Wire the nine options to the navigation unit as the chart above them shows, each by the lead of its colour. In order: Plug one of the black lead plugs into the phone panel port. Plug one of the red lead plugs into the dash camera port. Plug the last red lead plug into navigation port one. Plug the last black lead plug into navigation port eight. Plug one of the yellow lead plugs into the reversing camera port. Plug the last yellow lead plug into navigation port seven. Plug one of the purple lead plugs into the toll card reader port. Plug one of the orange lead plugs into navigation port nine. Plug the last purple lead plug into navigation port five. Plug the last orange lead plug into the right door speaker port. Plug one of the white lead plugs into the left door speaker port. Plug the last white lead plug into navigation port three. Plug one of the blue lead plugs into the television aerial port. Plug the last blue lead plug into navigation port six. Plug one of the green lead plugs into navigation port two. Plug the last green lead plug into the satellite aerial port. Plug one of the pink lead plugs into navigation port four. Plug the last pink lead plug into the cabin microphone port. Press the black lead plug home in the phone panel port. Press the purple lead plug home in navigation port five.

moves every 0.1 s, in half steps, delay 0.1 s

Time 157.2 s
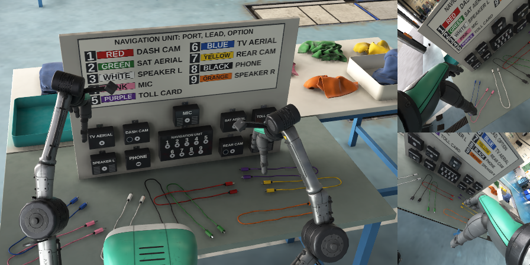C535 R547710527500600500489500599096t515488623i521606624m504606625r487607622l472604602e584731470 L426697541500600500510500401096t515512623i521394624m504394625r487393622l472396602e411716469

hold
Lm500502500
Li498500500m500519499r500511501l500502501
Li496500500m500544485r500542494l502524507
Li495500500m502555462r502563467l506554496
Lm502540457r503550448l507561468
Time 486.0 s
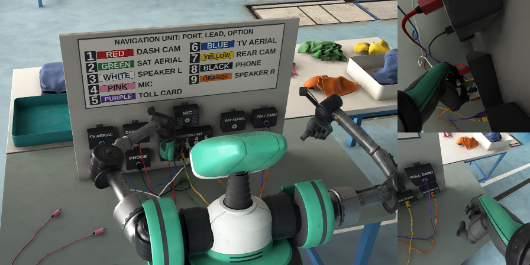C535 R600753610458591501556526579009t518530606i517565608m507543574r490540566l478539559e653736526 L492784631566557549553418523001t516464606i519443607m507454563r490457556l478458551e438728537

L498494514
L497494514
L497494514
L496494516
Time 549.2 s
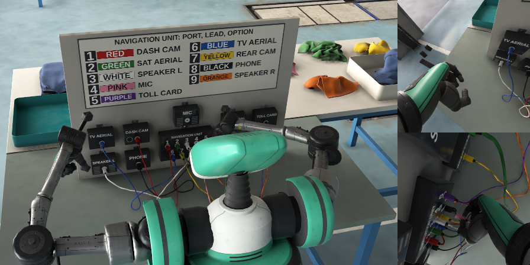C535 R507786625417554514556582515002t518534607i518556609m506545563r490544555l478542550e605731573 L412754562536591520587474458010t517471606i518435608m506456574r490460566l479461559e404735462

hold
hold
hold
hold
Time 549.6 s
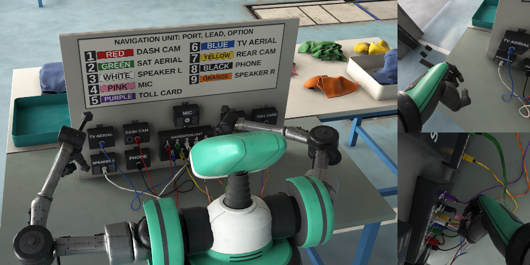C535 R507786625417554514556582515002t518534607i518556609m506545563r490544555l478542550e605731573 L412754562536591520587474458010t517471606i518435608m506456574r490460566l479461559e404735462

hold
hold
hold
hold
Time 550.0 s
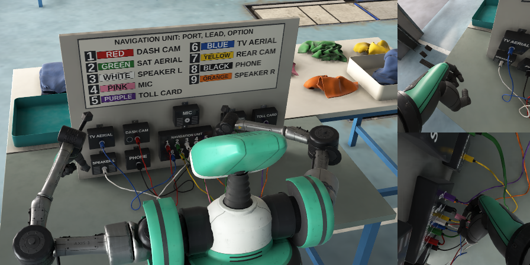C535 R507786625417554514556582515002t518534607i518556609m506545563r490544555l478542550e605731573 L412754562536591520587474458010t517471606i518435608m506456574r490460566l479461559e404735462

hold
hold
hold
hold
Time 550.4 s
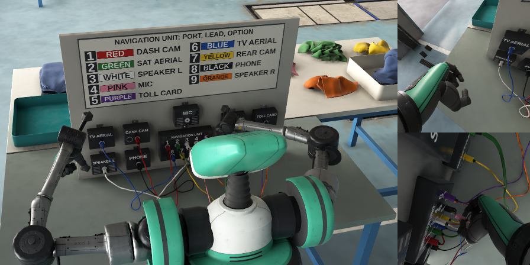C535 R507786625417554514556582515002t518534607i518556609m506545563r490544555l478542550e605731573 L412754562536591520587474458010t517471606i518435608m506456574r490460566l479461559e404735462

hold
hold
hold
R500498515494492499500
R501496527490486498500
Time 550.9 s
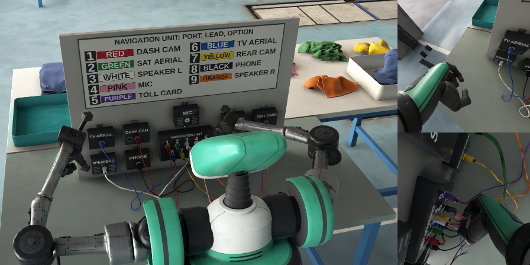C535 R507786625417554514556582515002t518534607i518556609m506545563r490544555l478542550e605731573 L412754562536591520587474458010t517471606i518435608m506456574r490460566l479461559e404735462

R497496534492488500500t501512494
R494498532t501514493i503486491
R493498519498498500500t502516491i504484489
Rt502518489i504482487
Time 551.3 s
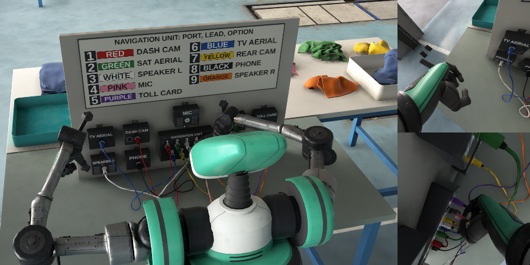C535 R507786631417555505555582514002t518534607i518556609m506545563r490544555l478542550e600733574 L412754562536591520587474458010t517471606i518435608m506456574r490460566l479461559e404735462

Rt502520488i504480486
R500498500t502522486i505479484
hold
hold
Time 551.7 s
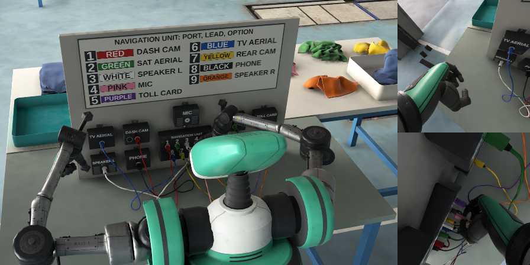C535 R506786632417555505555582514002t518534607i519556609m506545563r490544555l478542550e599733575 L412753562536591520587474458010t517471606i518435608m506456574r490460566l479461559e404735462

hold
hold
hold
hold
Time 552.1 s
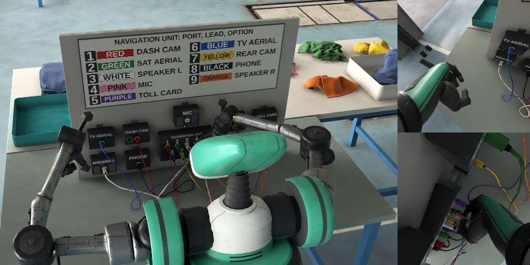C535 R506786632417555505555582514001t518534607i518556609m506545563r490544555l478542550e599733575 L412754562536591520587474458010t517471606i518435608m506456574r490460566l479461559e404735462

hold
hold
hold
hold
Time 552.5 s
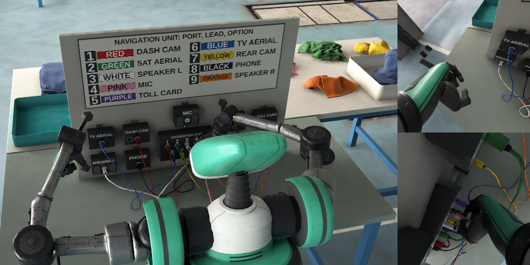C535 R506786632417555505555582514001t518534607i518556609m506545563r490544555l478542550e599733575 L412754562536591520587474458010t517471606i518435608m506456574r490460566l479461559e404735462

R500500502502500500500t502520488i505480486
Rt501516491i503484489m500500499
Rt501512494i503487492
R498500500502500500500t500511495i502488493
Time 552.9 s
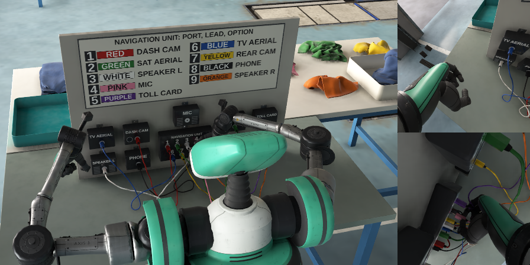C535 R506786632417555505555582515001t518534607i518556609m506545563r490544555l478542550e599733575 L412754562536591520587474458010t517471606i518435608m506456574r490460566l479461559e404735462

Rt501513493i503486491
Rt501512493i502487492
R500500502t502515492i499486491m500500501
R498500501502498500500t502514492i503486491
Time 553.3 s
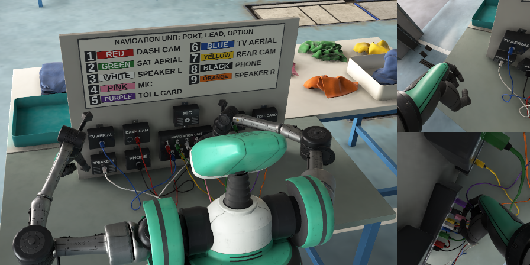C535 R506786632417555506555582515002t517534607i518556609m506545562r490544555l478542550e600733575 L412754562536591520587474458010t517471606i518435608m506456574r490460566l479461559e404735462

Rt501512494i502488493
R500500502502500500500
R499498506t501513493i500487491
R498498510t502515491i496488491
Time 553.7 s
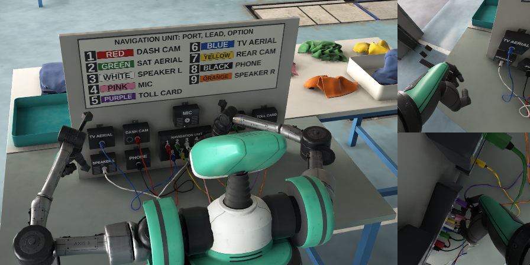C535 R506786633416554506555582516001t517533608i526554609m506545563r490544555l478542550e600733575 L412753562536591520587474458010t517471606i518435608m506456574r490460566l479461559e404735462

R498498510t503517490i497486490
R499498510t504519489i502482488
R499498510t505520488i504480485
R497498514t506522486i505478483
